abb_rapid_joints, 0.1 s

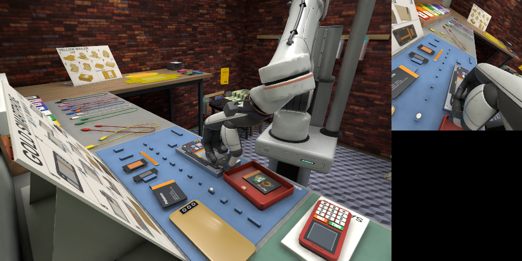R joints -7 19 99 -65 98 104, 576 -80 17, 8 -5 -100, -40 -92 2, 0, tips 24 53 154, 26 78 157, 9 62 102, -14 57 91, -30 56 82. Torso joints 369. Base. Camera 1014 154 344, -75 -52 -41, -57 82 -1
MoveAbsJ [-6.9,18.9,98.8,-65.0,98.1,103.7], vmax, fine, tool0;
g_MoveTo 0.0;
Set_thumb [24.3,52.9,154.4];
Set_index [26.1,77.9,156.5];
Set_middle [9.0,61.8,102.0];
Set_ring [-13.6,56.9,91.0];
Set_little [-30.2,55.8,82.0];
Set_torso [369.4];
Set_base [0.0,0.0,0.0];

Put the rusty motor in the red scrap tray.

MoveAbsJ [-6.9,18.9,98.7,-65.1,98.3,103.4], vmax, fine, tool0;
Set_thumb [26.5,64.4,149.1];
Set_index [28.4,66.8,150.4];
Set_middle [9.0,61.8,97.7];
Set_ring [-14.6,57.0,87.2];
Set_little [-29.1,56.8,78.2];
Set_base [0.1,0.2,0.0];
